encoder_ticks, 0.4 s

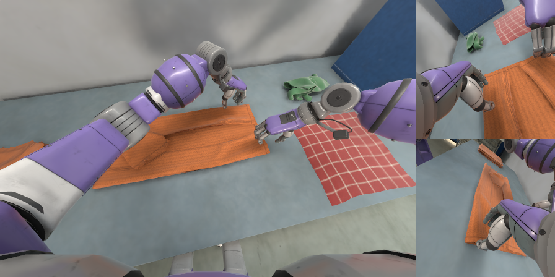R joints 99 73 -103 112 110 -46 -64, 370 -223 872, -1 -3 -100, 4 100 -3, 45, tips 15 16 124, 21 77 125, 4 77 125, -12 78 121. L joints 76 6 -56 74 54 -71 -13, 531 -97 888, -6 6 -100, -43 90 8, 45, tips 15 -17 125, 21 -77 125, 4 -77 125, -12 -77 122. Torso joints 456. Base. Head 0 62. Camera 139 0 1322, 47 0 -88, 0 -100 0
3174,2875,878,3326,3297,1520,1321,45,15,16,124,21,77,125,4,77,125,-12,78,121,2914,2118,1413,2894,2662,1236,1905,45,15,-17,125,21,-77,125,4,-77,125,-12,-77,122,456,0,0,2048,2048,2754

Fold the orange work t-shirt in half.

3136,2832,884,3276,3348,1482,1162,45,15,16,124,21,77,125,4,77,125,-12,78,121,2975,1981,1372,2581,2803,1376,1624,45,15,-16,124,21,-77,125,4,-78,125,-12,-77,122,455,0,0,2048,2048,2753
